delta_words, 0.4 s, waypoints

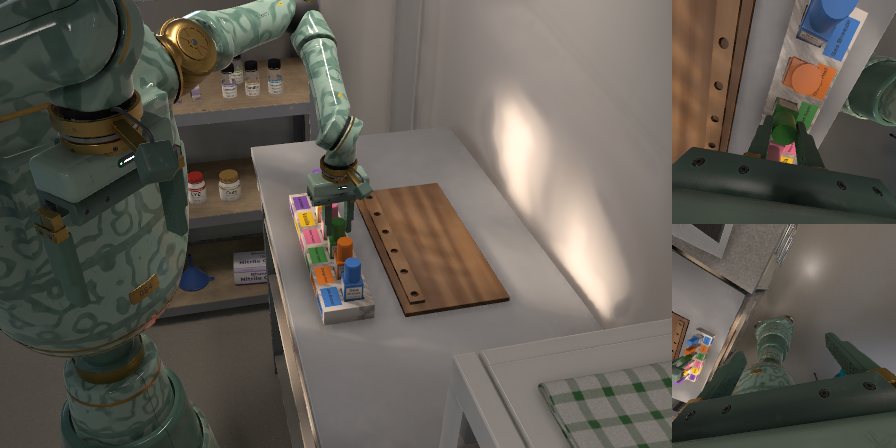R -188 379 476, 0 100 0, -54 0 -84, 110. L 4 781 1066, -1 100 -1, -95 -1 -31, 30. Base. Camera 879, 0 59 81, 100 0 0

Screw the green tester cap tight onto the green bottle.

R right 0 L left 1 down 1 near 1 tipnear 1 cw 52 close 6 B500500500
